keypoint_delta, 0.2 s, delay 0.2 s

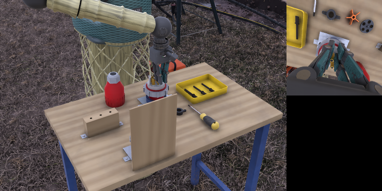R 60 767 1317, 1 100 1, -88 1 -48, 11. Base. Camera 913, -1 54 84, 100 2 0

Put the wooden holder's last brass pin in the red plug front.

R500512500496500498503500502 B500500500
